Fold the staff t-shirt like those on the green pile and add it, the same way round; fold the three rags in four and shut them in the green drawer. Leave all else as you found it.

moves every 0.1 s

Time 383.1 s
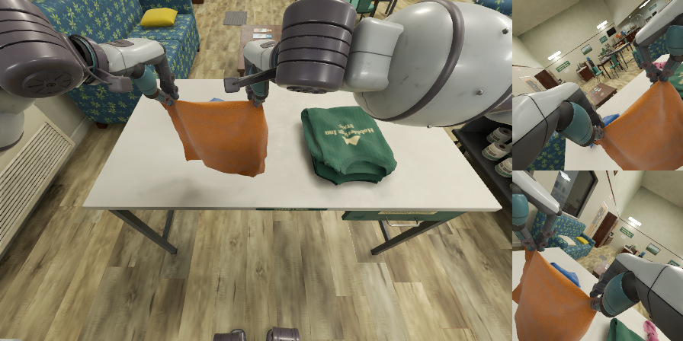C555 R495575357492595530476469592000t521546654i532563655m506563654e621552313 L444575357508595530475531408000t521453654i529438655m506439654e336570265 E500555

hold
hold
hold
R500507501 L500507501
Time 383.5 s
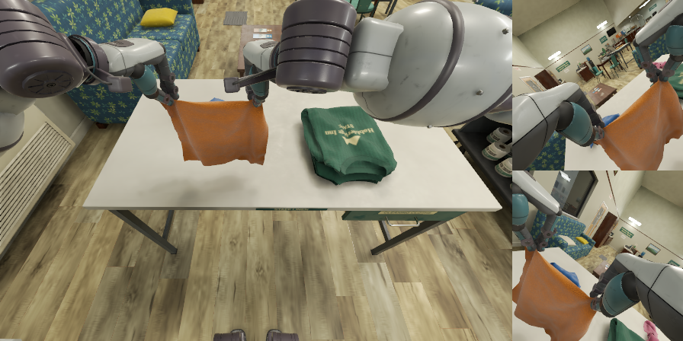C555 R495575357492595530476469592000t521546654i532563655m506563654e621552313 L444575357508595530475531408000t521453654i529438655m506439654e336570265 E500555

R500514502 L500514502
R500522504 L499522505
R501525507 L499525509
R501528510e503513495 L500528511
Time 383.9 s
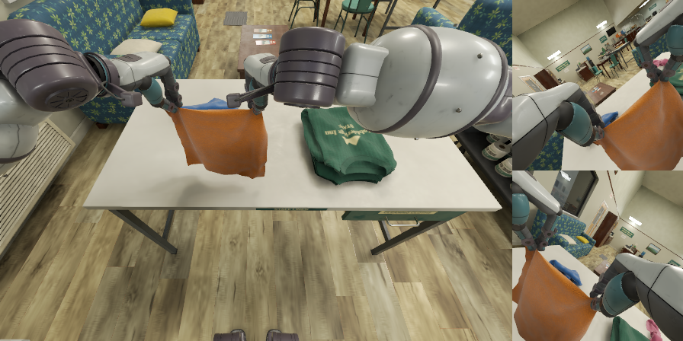C555 R495583359492595530476469592000t521546654i532563655m506563654e622558312 L444583359508595530475531408000t521453654i529438655m506439654e336573263 E500555

R501527513 L500526513
R500525515 L500525516500500500500
R500523518 L500523519
R500522521 L500522521
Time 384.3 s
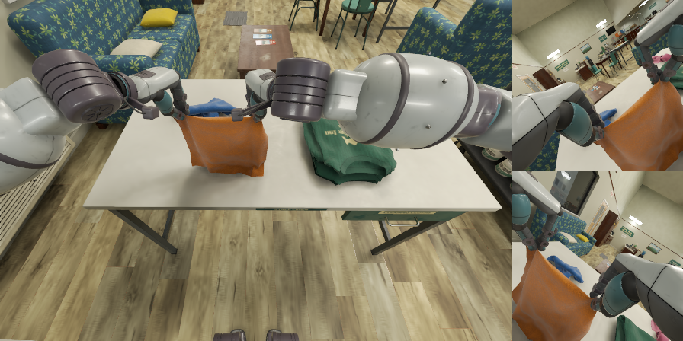C555 R495594365492595530476469592000t521546654i532563655m506563654e622563311 L444594365508595530475531408000t521453654i529438655m506439654e339579264 E500555

R500520522e499507499 L500520522
R501519522500500500500e498505500 L500520522
R501519522e497506500 L500519522
R500519522500500500500 L500519522499499500500
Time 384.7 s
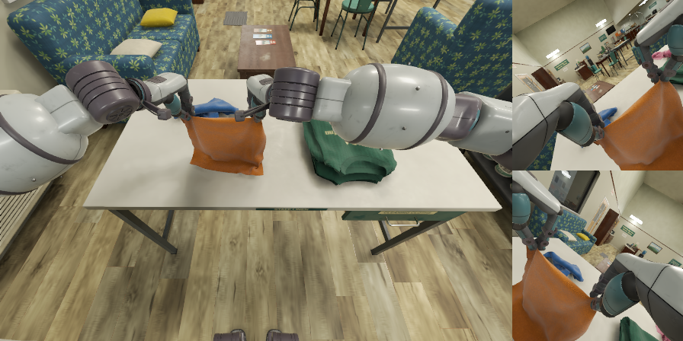C555 R495603375492595529476470592000t521546654i532563655m506563654e621566311 L444603375508595530475531408000t521453654i529438655m506439654e342584267 E500555

R500518523499501500500 L500518523499498500500
R500519524499502500500 L500519523499498501500e511509513
R500519524499502500500 L500519524499498501500
R500517524499502500500e492504505 L500517524499498500500
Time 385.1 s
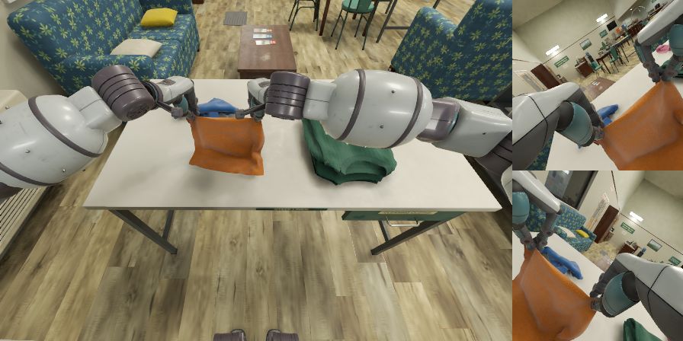C555 R495611385493596528478472593000t521546654i532563655m506563654e618570312 L444611385507596528477528407000t521453653i529438655m506439654e347588272 E500555

R500516524499501500500 L501516524499498500500
R500514522499501499500 L500515522499499501500
R501513519499501499500 L500513519499499501500
R500508515499501500500 L500508514
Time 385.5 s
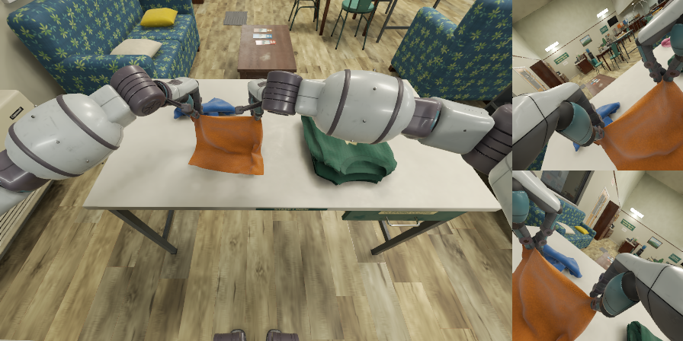C555 R495617394495597526479474594000t521546654i532563655m506563654e614571314 L444618394506597525479526406000t521453653i529438655m506439654e352592278 E500555

R500506510 L500505510500499500500
R500502505 L500502505
hold
hold
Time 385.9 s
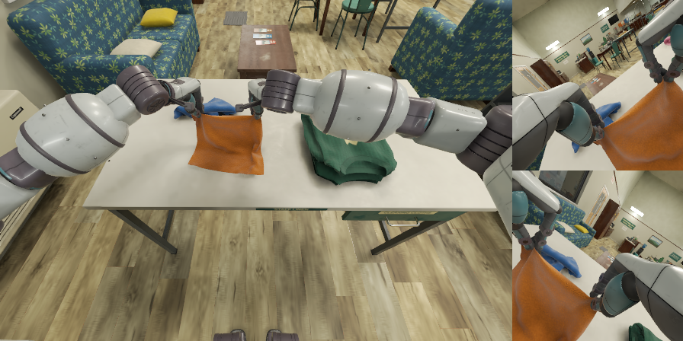C555 R495619397495597525480474595000t521546654i532563655m506563654e613572315 L444619397505597525479526406000t521453653i529438655m506439654e354593279 E500555

hold
hold
hold
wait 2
R501501499502503500500 L500501506501503500500
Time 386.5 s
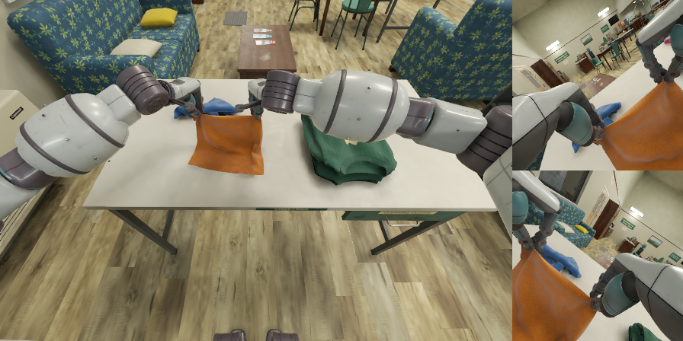C555 R495619397495597526480474595000t521546654i532563655m506563654e613572315 L444619397506597526479526406000t521453653i529438655m506439654e354593279 E500555

R501503499503506500500 L501502513503506499500
R501506498505510501500e493510501 L502504517505510498500
R501507496508512501500e492513500 L501507516507511497500
R500511490512509501500e496519495 L499511504511508496500
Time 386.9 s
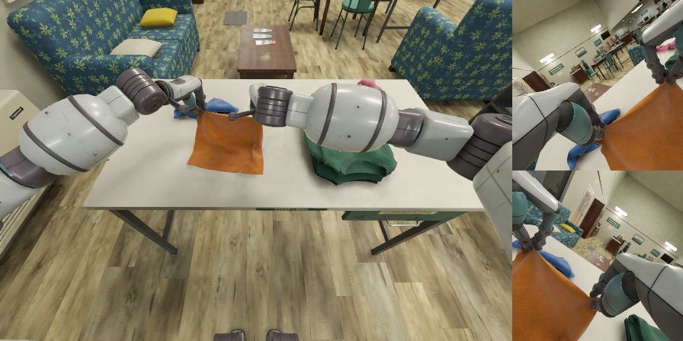C555 R496621396498594535494465593000t521546654i532563655m506563654e610576314 L445621404512594532468534412000t521453653i529438655m506439654e354593279 E500555

R499515483515504501500e501523489 L498515489514503495500
R499517476514501500500e505524486 L498518477514501495500
R499517473513500500500e504523486 L498517473513500495500
R498519473511499500500e503522486 L497519473511500495500
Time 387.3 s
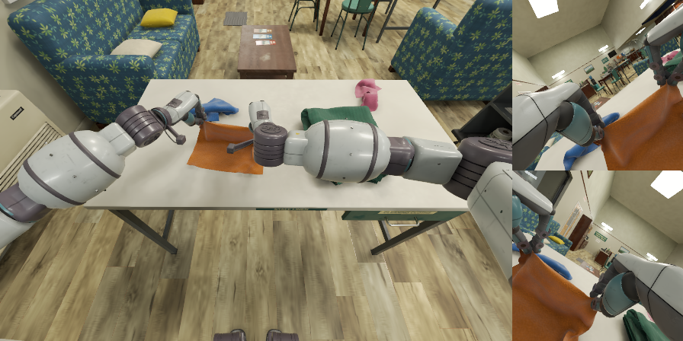C555 R496628387498585553497447585000t521546654i532563655m506563654e611586310 L445628396519585549469553421000t521453654i529438655m506439654e351601265 E500555

R498519475511499500500e502522487 L497520474510500496500
R498518475511500500500e501521487 L497519475510500496500
R499520474511500500500e499522487 L499520474511500496500
R499519474511501501500e498522487 L499519474511499496500
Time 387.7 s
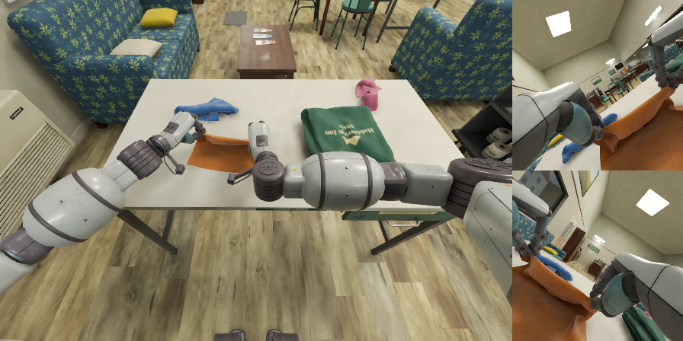C555 R495636376497575566497434575000t521546654i532563655m506562654e612595304 L444635385524576561472566430000t521453654i529438655m506439654e353613246 E500555

R499521474511501500500 L499521474511498496500
R498520476512501500500 L498520476512498496500
R498521477511502500500 L498522476511498496500
R499520479510502500500e492519490 L499520478510498496500
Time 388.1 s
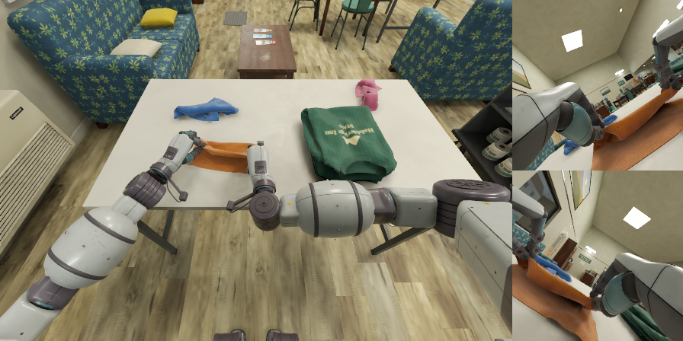C555 R494643367498563577499423563000t520548653i532564655m506559652e610605298 L443643375527564572478577440000t521453654i529438655m506439654e366631224 E500555

R499518482509501500500e493515493 L499517481509498497500
R500514487507501500500e494512494 L499514487507499498500
R500510491505501500500 L499511491504499498500
R499504496 L500504496
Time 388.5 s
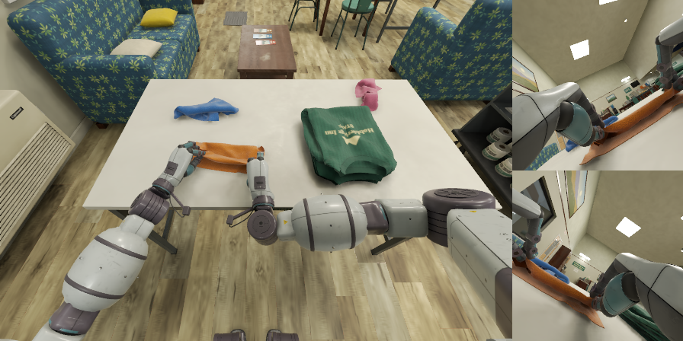C555 R494648362499556583500417556000t520548653i532564655m506559652e607611295 L443648370527556578482583447000t521454654i529438655m506439654e381641210 E500555

L500502498
L500500500501500500500
hold
hold
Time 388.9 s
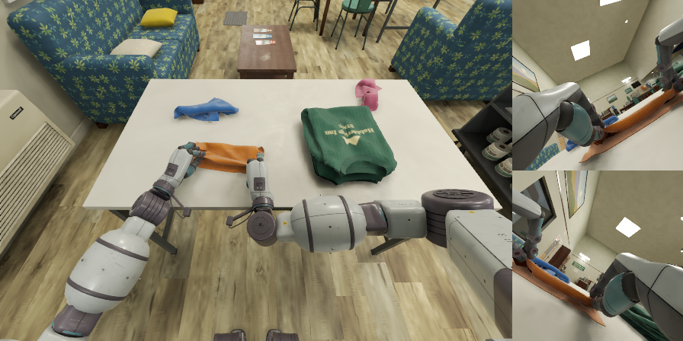C555 R494648362499556583500417556000t520548653i532564655m506559652e607611295 L443648370527556578482583447000t521454654i529438655m506439654e383642209 E500555

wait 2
R501500501t503516495i497486495 L500499500t502482494
R501499501t502509497i498494498m500505501 L500499501t502489496i500504498m500497499
R500499501t502498499i498508501m500513502 L500498501t501500499i500492501m499489501
R500499501t502492500i499511499m500513501 Lt501506500i500488500m500488501
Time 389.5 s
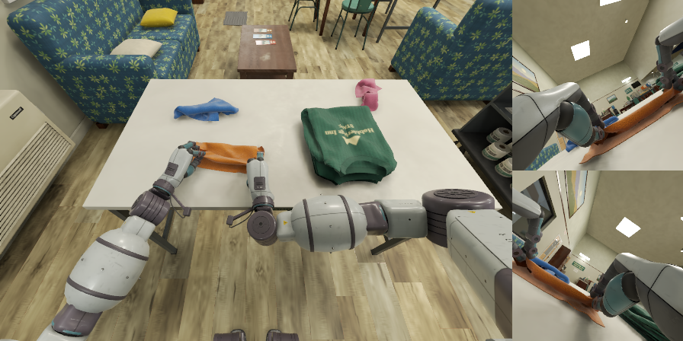C555 R494648362499556583500417556000t519548653i530565656m506564653e607611295 L443648370527556578482583447000t520455654i530438654m506436653e382642209 E500555

R500498501t503491500i499510498m500513501 L500498501t501506500i500484501m500487502
R500498501i500511499m500507501 Lt501506500i500486500
R500498501i500505500 L501498501t500503500i500493499m500496500
R500499501t500500501 Li500499500
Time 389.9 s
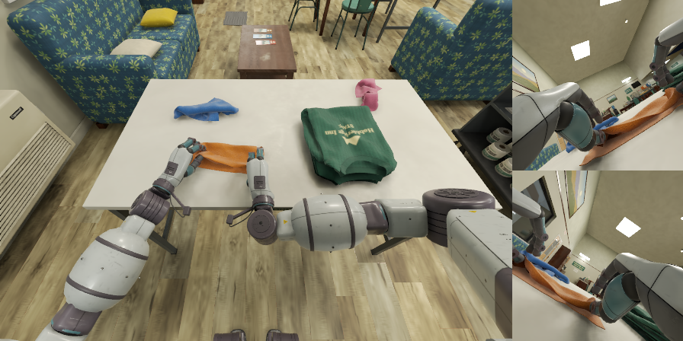C555 R494647362499556583500417556017t522539653i530577655m506576654e608611295 L443647371527556578482583447017t521461653i529422655m506424655e382642210 E500555

L500499501
Rt499501500 Li500501500
Lt500499500
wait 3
R499499492 L499500492
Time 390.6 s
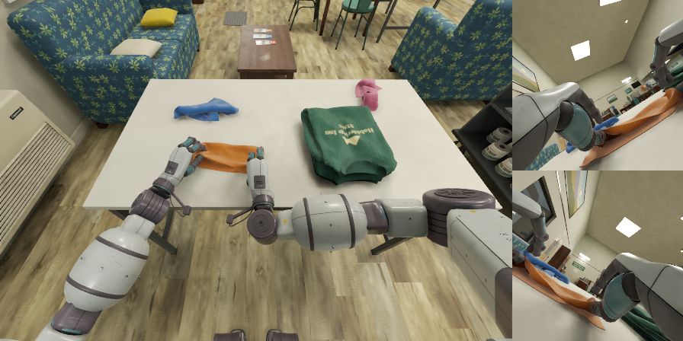C555 R494647362499556583500417556016t521540653i530576655m506576655e607611295 L443647371527556578482583447016t521460653i529424655m506423654e382642210 E500555

R499499484 L497499484499500500500
R499497478498498500500e504500497 L494497479498500501500
R498493478496496499500e508494499 L491495480496501502500
R498489486492493498500e514486501 L488491486493503503500
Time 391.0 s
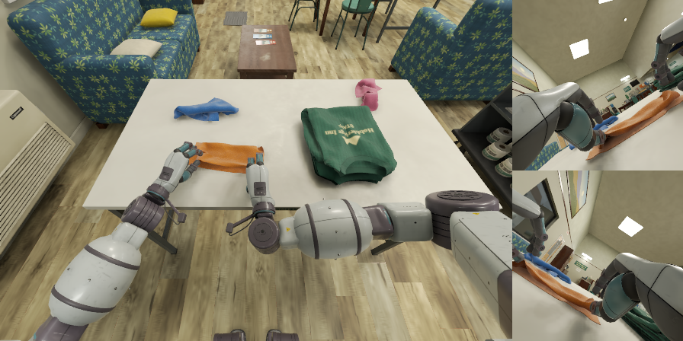C555 R493646354497558581497419558016t521540653i530576655m506576655e609610294 L441646363527559576480581445016t521460653i529424655m506423654e376638204 E500555

R499485495489491498500e520477503 L485486494490503504500
R499481499488489498500e523470506 L482482498488503504500
R498478499487489498500e522468507 L481479499488504505500e439438528
R498478499487489498500e521467507 L480478499488504505500e443432530
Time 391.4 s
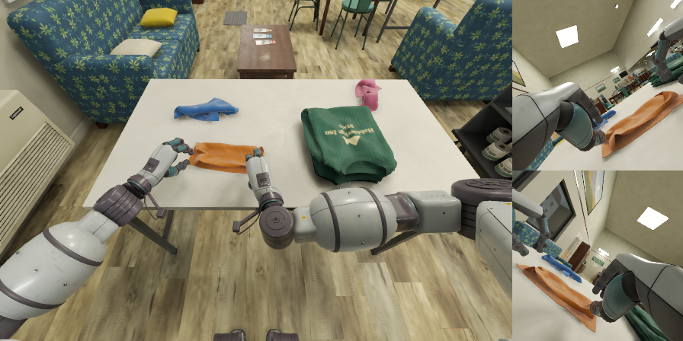C555 R492639352488571569485430570016t521540653i530576655m506576655e618599296 L434639361526571565473570434016t521460653i529424655m506423654e351616212 E500555

R497477500488488498500t500498500i500502500m500502500e519465507 L480476500489504505500
R497480501488488498500t500495500i500505500m500505500e517465508 L479480501489504505500
R495483503488488497500t500493500i500507500m500507500e514465509 L479482503489504504500
R493487505489488496500m500505500e509466510 L479485505489503504500
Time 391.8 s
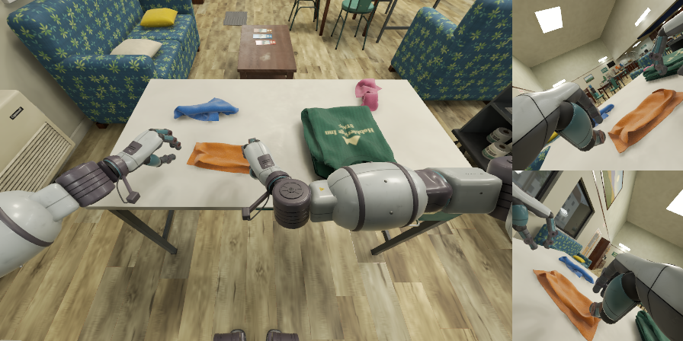C555 R490631352481583553470444577024t521536653i530580655m506581655e625585299 L425631361524582551464557426016t521460653i529424655m506423654e332585225 E500555

R491487506490487495500e505465512 L478485507490503505500e482440522
R489489508491487495500e501466515 L478488508491502505500e488454517
R488489510491488495500 L479489509491502505500e493466514
R485490512491488495500 L478489512491503505500e497478513
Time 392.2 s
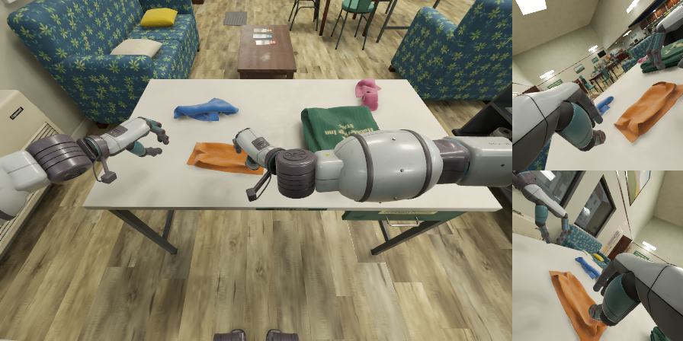C555 R486626354479590538452457577030t521533653i530583655m506583655e625571306 L415626364519590539458543420016t521460653i529424655m506423654e326565233 E500555

R483490513491487495500 L478488514491503504500
R483494513491488495500 L479492514491502504500
R484492514493490496500 L481491514492502504500
R487495511494492496500 L486494511494502503500
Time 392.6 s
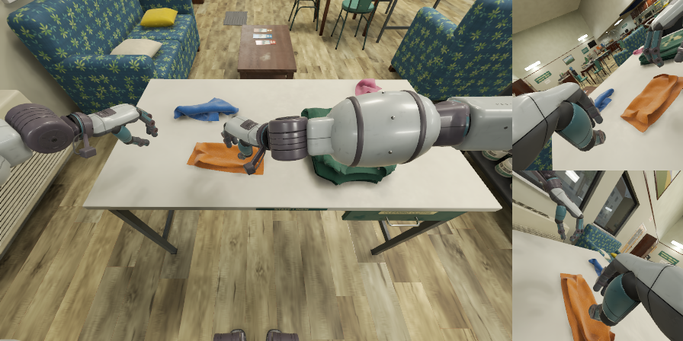C555 R479623359481595523437470571030t521533653i530583655m506583655e620557314 L406622369514595526453530417016t521460653i529424655m506423654e326561238 E500555

R490496508496494498500 L490496508496502502500
R495498504498497499500 L494498504
R499500501499499500500 L498499501499500500500
R500499500
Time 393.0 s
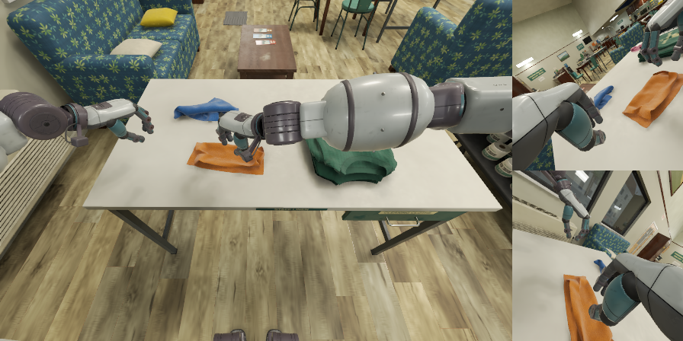C555 R476622361482597518432474569030t521533653i530583655m506583655e617552317 L403621371513597522451526417016t521460653i529424655m506423654e327562240 E500555

R500500500500500500500
R500500501t500501500i500497500m500499500 L501500500t500498500i500502500m500501500
R502500503499501499500t500505500i500494500m500495500 L506500502499500501500t500495500i500505500m500504500
R505500505498503498500i500493500 L515501503498500502500t500495500i500506500m500505500
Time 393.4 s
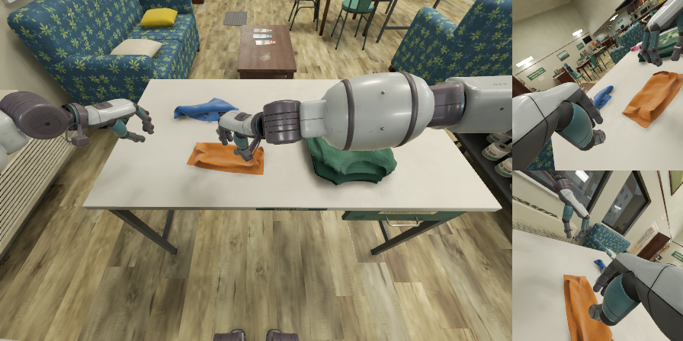C555 R476622361482597518432475569027t521534653i530581655m506582655e617551317 L404621371513597521451525416013t521458653i529426655m506425654e327563241 E500555

R508502508497504497500i500493500m500495500 L525502504496500502500t500495500i500506500m500505500
R511503511495505497500t500504501i500493500m500495500 L531503505495500503500t500495500i500506500m500505500
R512504513495506496500t500503501i500493500m500495500e497488503 L534505505495500504500t500495500i500506500m500505500
R512505512495507496500t500504500i500493500m500495500e496488504 L535508504495500504500t500495500m500505500
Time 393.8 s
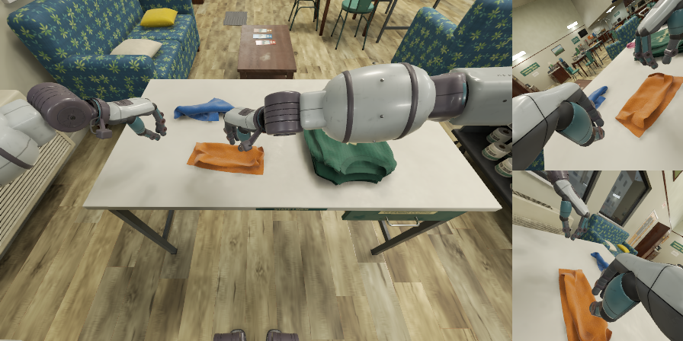C555 R480623365488598513437482575014t521539654i530572655m506575655e616548318 L416623373509598515450517415000t522452654i529433655m506431655e332573250 E500555

R512508511494507496500t500506500i500493500m500494500 L534510503494500503500t500499500m500501500
R512510511494507495500t500507499i500494499m500495499 L534512503494500503500t500494498i500505498m500502499
R512509512495507495500m500494500 L533513503494500504500t501488496i500509497m500504498
R512512511494508495500t500506500m500495500 L532516502494500504500t501484495i500510496m500505498
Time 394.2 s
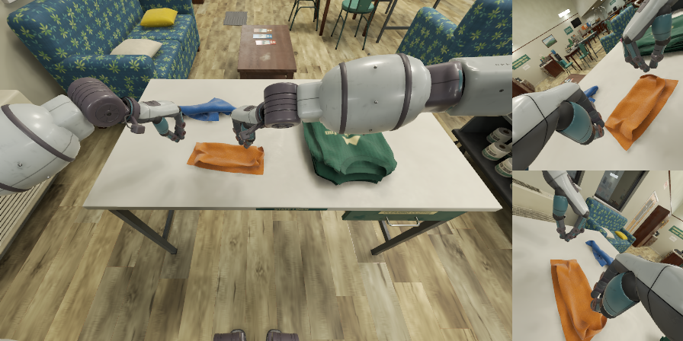C555 R486627370495600506444493583000t521546653i530565655m506569654e614545319 L430628374504600506450507414000t521449653i530435655m506434654e340583262 E500555

R513515511495507496500t500504500m500495500 L531518501495500504500t501493498i500505498m500502500
R513517510497504497500t500504500m500497500 L530518500496500503500t501498500i500503499m500499501
R512521508498502498500t500503498i500497499m500498499e500506499 L526522498t500499499i500502499e515515514
R511525506t501509497i500493498m500497499e501510498 L521525498
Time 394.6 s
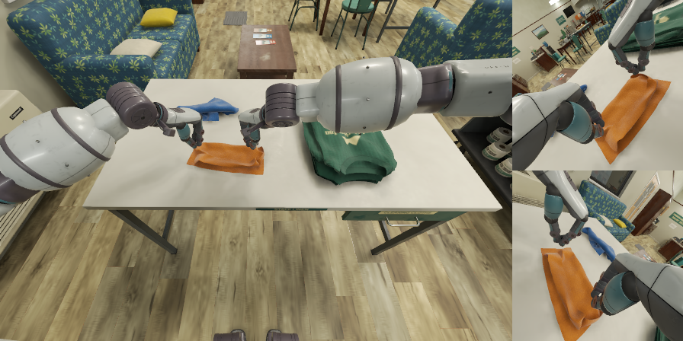C555 R492635373500600500450500587000t521549653i530565655m506564654e612547320 L443636373500600500450500414000t521449653i530435655m506436654e348591271 E500555

R507526504t501512496i500491497m500496498e501514498 L512526497
R503527501t501504499i500497499m500499500e499516499 L504524497
R501522499t501502499m500501500e498514500 L500519497
R500515499e500509499 L499512499
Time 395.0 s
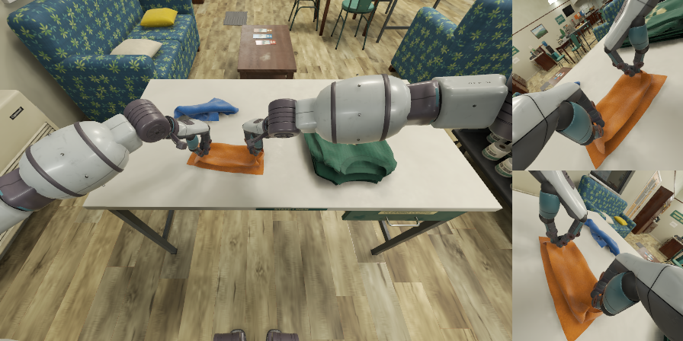C555 R494645375500600499450501587000t521550653i530564655m506563654e612552319 L446646372500600500450500414000t521449653i530435655m506435654e350596270 E500555

R500508498 L499507499
R500502499 Lt501497499i500504499
Rt501507498i500494498m500499499 Lt501492498i499508498m500501499
Rt502513496i499490497m500497499 Lt502486496i499512496m500503498
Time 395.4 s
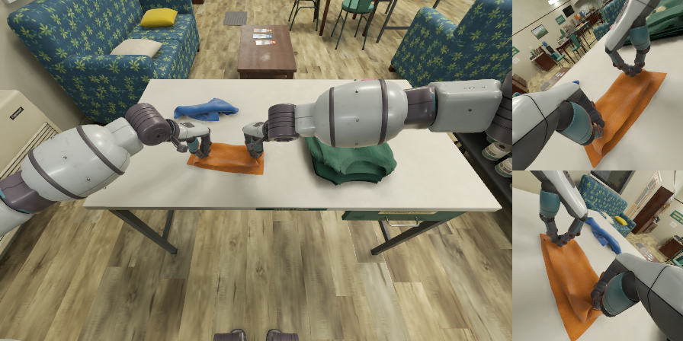C555 R494648374500600500450500587000t521550653i530564654m506563654e612554319 L446648372500600500450500414000t521449653i531435655m506435654e350596270 E500555

Rt502516495i499488496m500496499 Lt502483494i499513495m500504498
R500500498m500496499 L499500499t502486495i499509496m500503499
R501501494 L497500497t501495498i499504498m500500501
R503501490 L495500495t501500499i500501499m500498501
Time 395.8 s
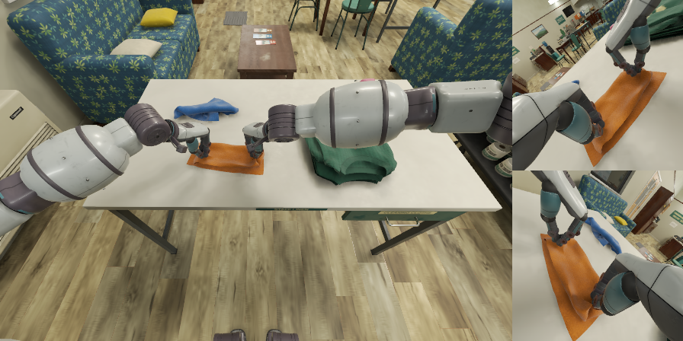C555 R494648373500600500450500587000t520551653i530563655m506561653e613554319 L445648372500600500450500414000t520447652i530435655m506436654e350596269 E500555

R504501488i499488495 L494500494i500501499
R504500487 L494500494m500499500
R503501486 L494501494
R503501486t503515495e506500496 L494501493
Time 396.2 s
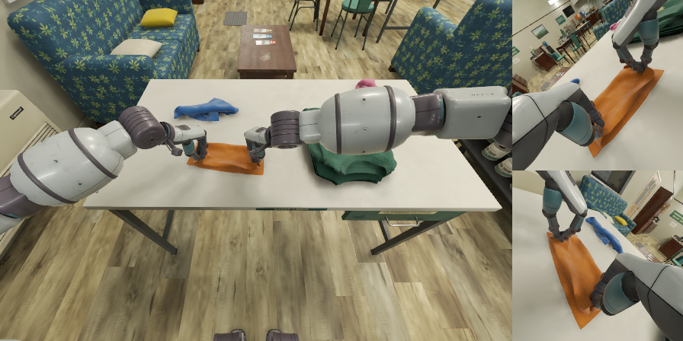C555 R495648368500600500450500587000t520551653i529563655m506561653e616556317 L442648369500600500450500414000t520449652i530435655m506435654e347594266 E500555

R504501486e506499496 L494501493
R504500487e506500496 L493500494
R504501487e506502495 L493500494
R504501487e506502495 L494500494
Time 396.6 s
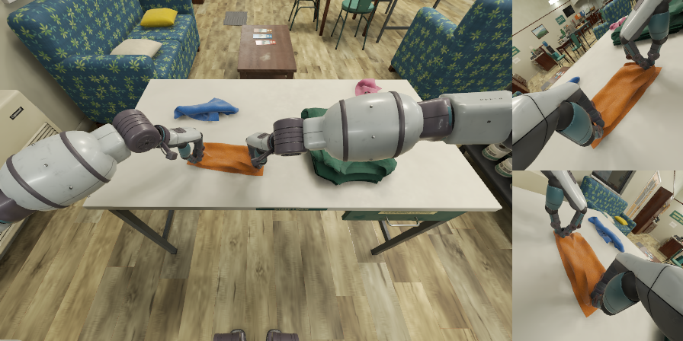C555 R497649362500600500450500587000t520551653i529563655m506561653e618556315 L440648366500600500450500414000t520449652i530435654m506435654e345593263 E500555

R504500487e506501495 L495499494
R504502487e506502496 L495500494
R504501489e505501496 L495499495
R503501491 L496501496
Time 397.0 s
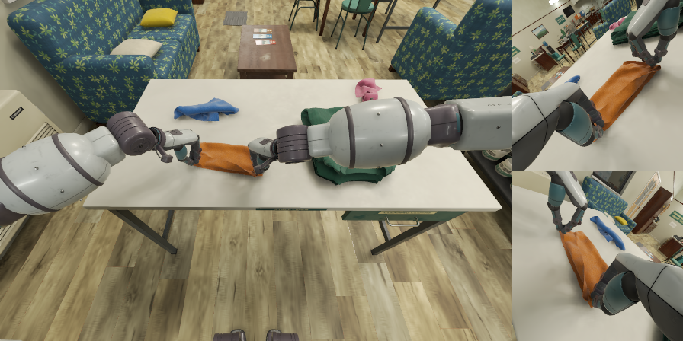C555 R499649356500600500450500587000t520551653i529563655m506561653e621557313 L437648364500600500450500414000t520449652i530435654m506435654e343591261 E500555

R502499495 L498499498
R501501497
L500500500
hold
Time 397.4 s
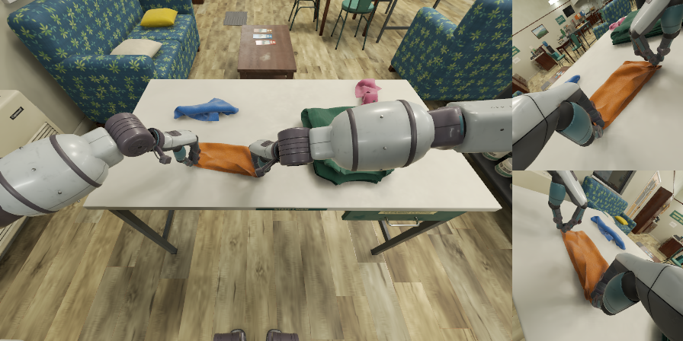C555 R499649355500600500450500587000t520551653i529563655m506561653e622557312 L437648363500600500450500414000t520449652i530435654m506435654e342590260 E500555

hold
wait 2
R499491498500499500500t503513495i500490496m501499499 L496492498i500502500
R497482496500497500500t502501498i500501499m500508500 L491484496
R494473496501495500500t501486501i500513501m500517502e502481502 L484476495t501498500
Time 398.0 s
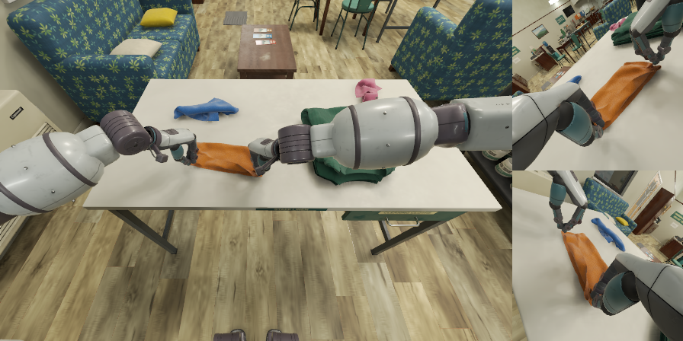C555 R499645354500600500448500586000t521551652i530564655m506563653e622555312 L435645362500600500450500414000t520449652i530435655m506435654e341588259 E500555

R492471496500493500500t500479502i500517501m500521502e500478503 L478473495i500502499
R488476499500490500500t501482501i500517500m500516501e497479505 L471473498501501499500t501503501i500497500m500495501
R484484504500488500500i500511499 L468477502503502498500t501512501i500488501m500488501
R481490508499488500500 L465482506504502497500t501516501i501482501m500488500
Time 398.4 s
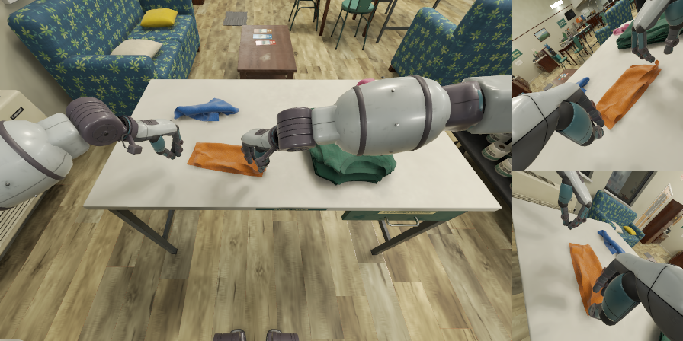C555 R494635354500600501437500578029t521532653i530582655m506583655e620547315 L424634362501600503448503414001t521452653i531432655m506430655e334577253 E500555

R479492511499488501500 L464484508504502497500t500516500i500485501m500487500
R477494513500489501500 L463486509503502497500i499491499m500491500
R475495513500489500500e477486516 L463488510503502497500t500504500i499498499
R473495514500489500500e473484517 L463488511504502497500
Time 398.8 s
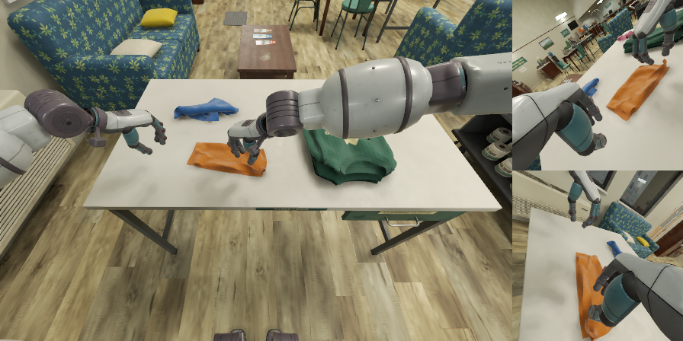C555 R484632359500600500425500566032t522532653i530584654m506584655e612541320 L408627366505600508446510416030t521467653i530417655m506417655e329567245 E500555

R471496516500488500500 L463489512504502497500
R469497516500487500500 L464489512504502498500
R468499516500486500500 L466490511503502498500
R466500516500486501500 L470490511
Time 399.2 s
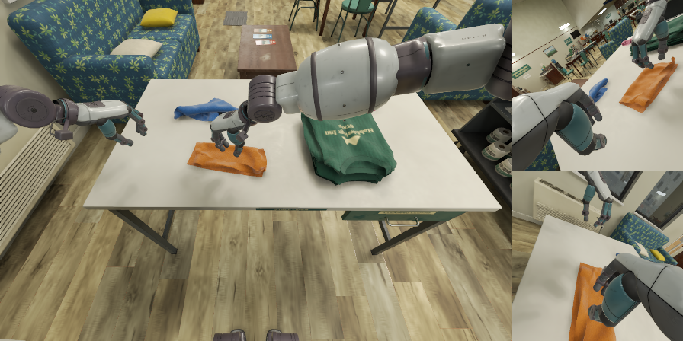C555 R471631366501600500413501550032t522531653i530584654m506584655e599536328 L393622371509599513444516419030t521467653i530417655m506417655e327561241 E500555

R466502515500485501500 L473491510501500499500
R465504515500485500500 L476492509
R465505515500485500500e464509512 L478493509
R468507513500487501500e468515510 L483495508
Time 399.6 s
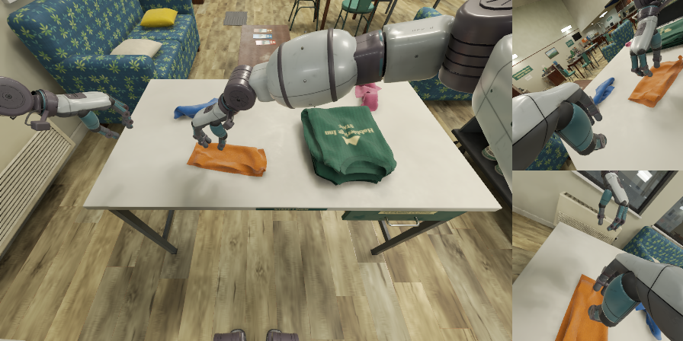C555 R458632371501600500405501532032t522531653i530584654m506584655e583537334 L384619374510598514444518419030t521467653i530417655m506417655e327560241 E500555

R473506512501489501500 L486496507
R480505508501492500500 L491497505
R486502505501494500500 L494496503
R493502502
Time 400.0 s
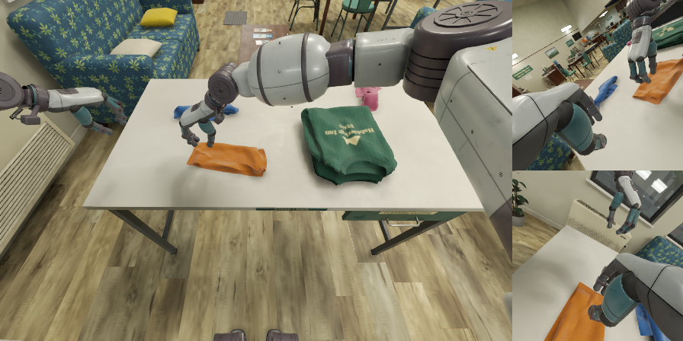C555 R446634375500600500401500517032t522531653i530584654m506584655e574543336 L378617377510598514444517419030t521467653i530417655m506417655e327561241 E500555

hold
hold
hold
R496503503500500501500
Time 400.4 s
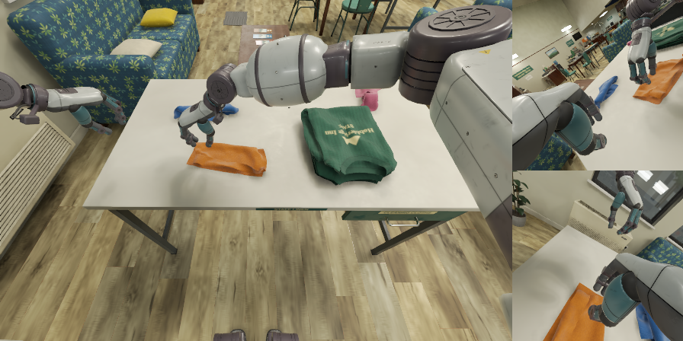C555 R446635376500600500401500516032t522531653i530584654m506584655e573544336 L378617377510598514444517419030t521467653i530417655m506417655e327561242 E500555

R492507506
R488512509
R487516510500500501500
R489520507e487516501
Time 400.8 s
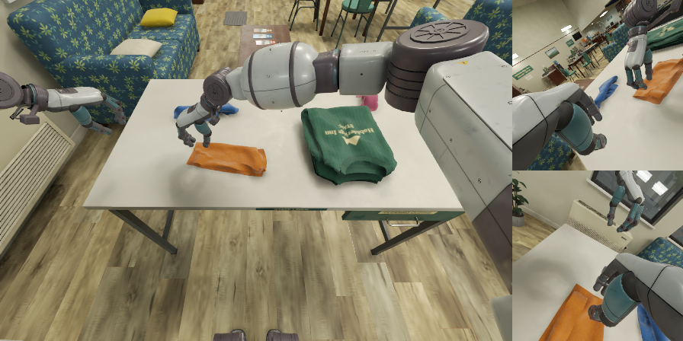C555 R441639379499600500401499516032t522531653i530584654m506584655e568550337 L378617377510598514444517419030t521467653i530417655m506417655e327561242 E500555

R492522505e491515499
R495521503501500501500e493513499
R498518501e496511499
R500515500e498509499
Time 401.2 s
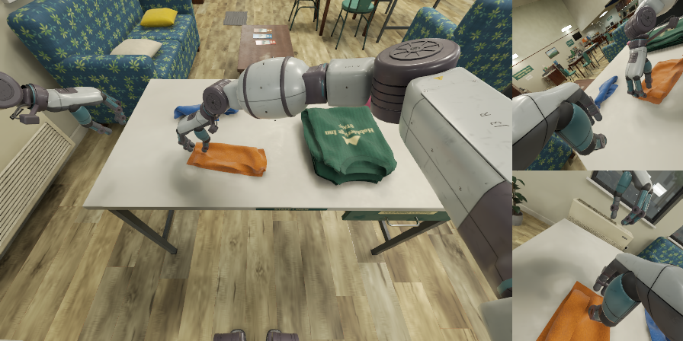C555 R439648380498600500401498516032t522531653i530584654m506584655e564556337 L378617377510598514444517419030t521467653i530417655m506417655e327561242 E500555

R500510500e498506499
R500505500
R500502500
hold
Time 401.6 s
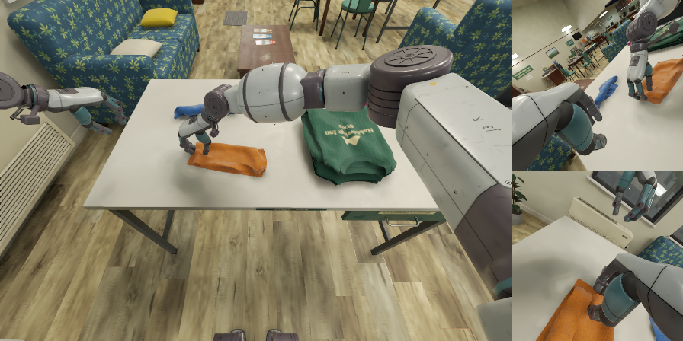C555 R439651381498600500401498516032t522531653i530584654m506584655e564558336 L378617377510598514444517419030t521467653i530417655m506417655e327561242 E500555

hold
R500500500
R500502500
R500503500
R500503500
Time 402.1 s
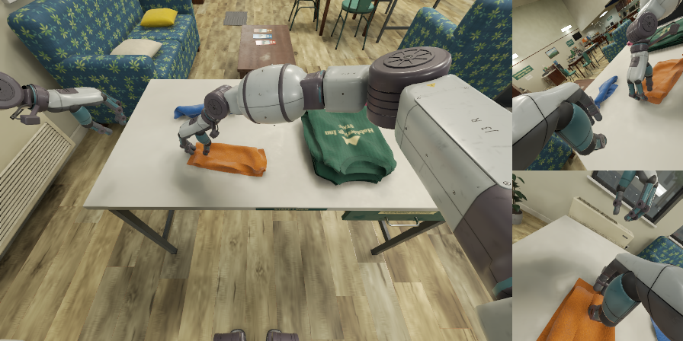C555 R439652381498600500401498516032t522531653i530584654m506584655e564558336 L378617377510598514444517419030t521467653i530417655m506417655e327561242 E500555

R500503500
R500503500
R500504500
hold
hold
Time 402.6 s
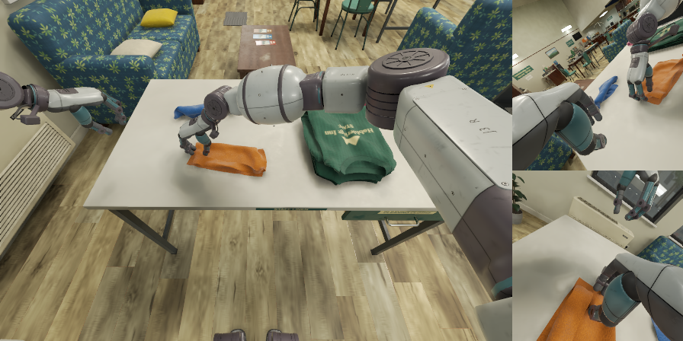C555 R438652381498600501401498516032t522531653i530584654m506584655e563559337 L378617377510598514444517419030t521467653i530417655m506417655e327561242 E500555

Rt499500501
Rt500501500i500499500m500498500
R501503500t500504500i500496500m500495500
R503503500t500505500
R503503500i500496500m500495500
